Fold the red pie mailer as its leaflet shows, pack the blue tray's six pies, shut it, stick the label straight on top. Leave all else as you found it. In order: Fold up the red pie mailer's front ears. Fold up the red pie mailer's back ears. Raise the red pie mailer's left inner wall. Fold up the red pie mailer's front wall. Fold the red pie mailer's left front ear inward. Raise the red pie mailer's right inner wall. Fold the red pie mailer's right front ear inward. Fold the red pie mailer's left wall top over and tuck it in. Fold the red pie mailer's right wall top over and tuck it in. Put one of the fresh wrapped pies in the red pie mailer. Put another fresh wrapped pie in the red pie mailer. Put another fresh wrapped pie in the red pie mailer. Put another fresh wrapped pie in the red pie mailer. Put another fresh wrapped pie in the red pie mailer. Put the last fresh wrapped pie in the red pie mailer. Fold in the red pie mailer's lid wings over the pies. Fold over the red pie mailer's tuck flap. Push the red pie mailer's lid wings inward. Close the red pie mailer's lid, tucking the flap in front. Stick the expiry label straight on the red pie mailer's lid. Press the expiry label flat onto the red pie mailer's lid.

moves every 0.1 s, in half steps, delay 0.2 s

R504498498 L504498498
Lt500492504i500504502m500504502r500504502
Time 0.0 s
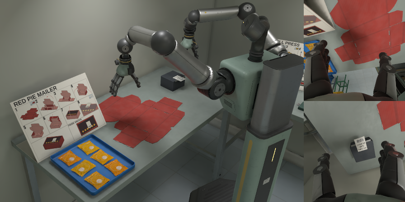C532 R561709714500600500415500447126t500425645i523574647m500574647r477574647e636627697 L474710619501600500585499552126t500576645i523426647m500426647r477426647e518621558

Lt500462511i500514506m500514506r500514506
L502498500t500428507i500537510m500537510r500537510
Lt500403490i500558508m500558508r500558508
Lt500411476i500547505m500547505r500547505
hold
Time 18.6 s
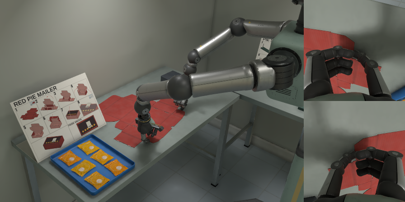C532 R552756650487597480448476418000t500499646i523511608m500511608r477511608e623641673 L506757577513597521448524418000t500501645i523489608m500489608r477489608e534645510

R556504493 L562504502t500499500
R554504493e525492521 L560504501
R554502493 L560506501t500498499
R552502493 L558506501t500497499
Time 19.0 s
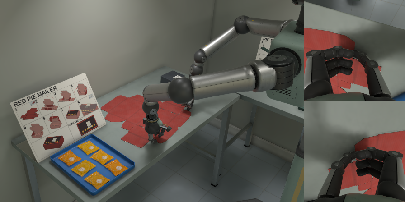C532 R562756650486597480448476418000t500500645i523511608m500511608r477511608e629640679 L516757576512597521448524418000t500502646i523489608m500489608r477489608e534645505

R554504493 L560506501e500502496
R554504493t500501500 L560504501
R554504493t500501499 L560504503t500497500
R554504493 L560504503
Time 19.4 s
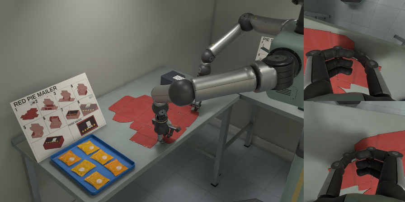C532 R573756650486597480448476418000t500499646i523511608m500511608r477511608e637638685 L527757576512597520448524418000t500501645i523489608m500489608r477489608e535645501

R556504493e535508518 L562504502t500496499
R553502491e541516518 L558506501
R543502492t500502500e535518514 L550506503
R530502494e520510507 L538504502t500496499
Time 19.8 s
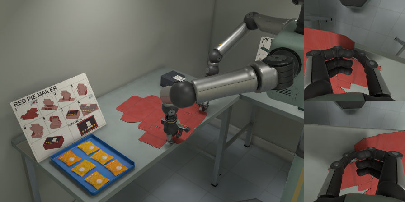C532 R584756650487597480448476418000t500499645i523511608m500511608r477511608e645638689 L538757576512597521448524418000t500501646i523489608m500489608r477489608e535645498

R520502497 L522504499
R512502501t500503499 L506504494
R510498507t500503499 L501500490
R505490514 L493490490t500498499
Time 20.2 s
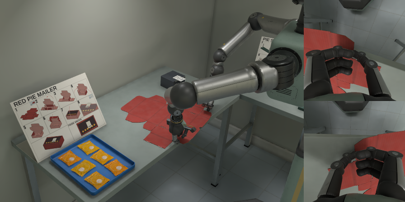C532 R590756650487597480448476418000t500499645i523511608m500511608r477511608e651639692 L543757576512597521448524418000t500500645i523489608m500489608r477489608e535646497

R482468535t500501500 L462468502t500501500
R455452556t500499500 L431452518t500502500
R432464562 L412464537
R416488561e439494474 L407488551
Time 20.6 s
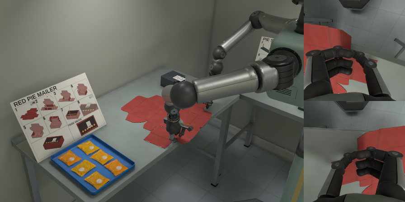C532 R588752656487597480448476418000t500501645i523511608m500511608r477511608e653637693 L537753575513597521448524418000t500498644i523489608m500489608r477489608e535644496

R408500563e426500464 L405498557
R408500563 L407498557
R415502557 L411500553
R421506554 L419506549
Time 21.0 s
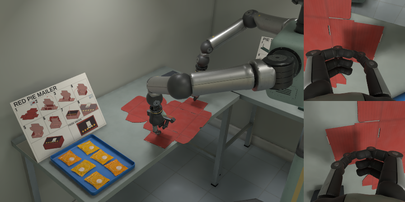C532 R569749669487597479448476418000t500500645i523511608m500511608r477511608e643635689 L517750586514597520448525418000t500499645i523489608m500489608r477489608e533642508

R442514541 L440514537t500501500
R465520524 L463520522
R485512511 L483512509
R498502502 L496502500
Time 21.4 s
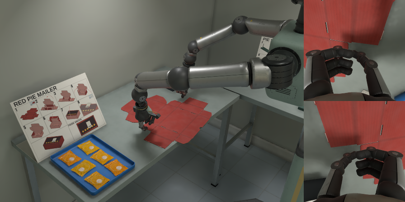C532 R554752679487597479448475418000t500500645i523511608m500511608r477511608e628640678 L501753596514597520448525418000t500500645i523489608m500489608r477489608e535645529

hold
hold
hold
hold
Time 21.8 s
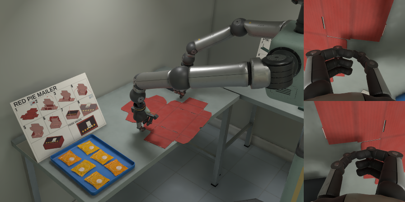C532 R552753680487597479448476418000t500500645i523511608m500511608r477511608e626642675 L500754597513597521448524418000t500500645i523489608m500489608r477489608e536647533

L504500498
hold
hold
hold
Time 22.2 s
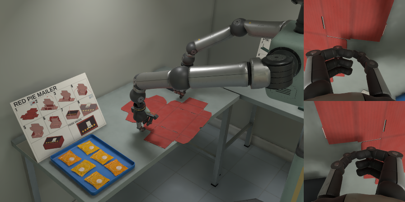C532 R552753680487597479448476418000t500500645i523511608m500511608r477511608e626642675 L500754597513597520448524418000t500500645i523489608m500489608r477489608e536647533

R504506502 L506508502
R504514502 L508516508
R502518498 L509516511
R498514492 L510510509
R493506484 L513506513
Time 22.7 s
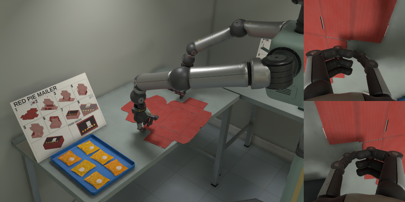C532 R552755681487597479448476418000t500500645i523511608m500511608r477511608e625644675 L500756598513597520448524418000t500500645i523489608m500489608r477489608e537649534

R489500477t500499501 L515502519
R491500477 L517500519
R493500484 L513500513t500501501
Lt500501502
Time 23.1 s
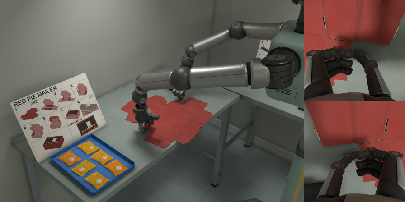C532 R550756678487597479448476418000t500501644i523511608m500511608r477511608e623646672 L502758601513597521448524418000t500499644i523489608m500489608r477489608e538650537

hold
R500502494500500500500 L506502502
Rt500500501
hold
